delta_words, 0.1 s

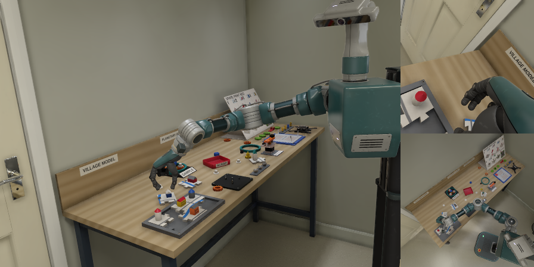R -158 477 1132, -2 100 1, -99 -2 13, 37, tips 15 21 124, 24 73 125, 6 73 125, -10 40 66, -21 39 59. Base. Camera 582, -2 25 97, 100 7 0

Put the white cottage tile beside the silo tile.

R left 2 down 1 away 32 ccw 6 close 1t500500500i500500500m500500500r500500499l500500500 B500501500
